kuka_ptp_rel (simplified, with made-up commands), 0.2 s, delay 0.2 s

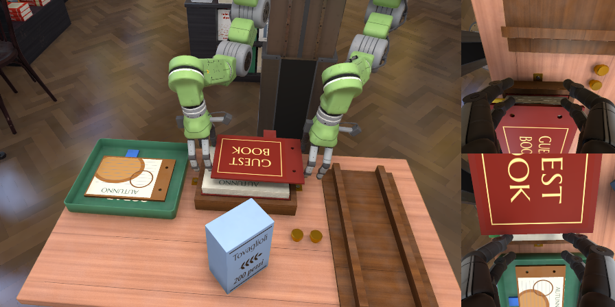R joints 16 -24 67 73 115 162 92, 433 -266 953, 0 12 -99, 100 4 1, 80, tips 18 -48 147, 18 48 147, -18 48 147, -18 -48 147. L joints -23 -31 84 56 57 -136 -102, 422 26 951, 0 -11 -99, 100 4 0, 79, tips 18 48 146, 18 -48 146, -18 -48 147, -18 48 147. Torso joints 767. Base. Camera 1095 -113 1609, -71 -9 -69, -12 99 0

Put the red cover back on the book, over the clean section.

R: PTP_REL {A1 1.34, A2 0.52, A3 -0.35, A4 -0.43, A5 0.32, A6 -0.42, A7 -1.00}
R: GRIP(79.9)
L: PTP_REL {A1 -1.06, A2 1.01, A3 -0.37, A4 -0.77, A5 -0.38, A6 0.44, A7 0.72}
L: GRIP(79.4)
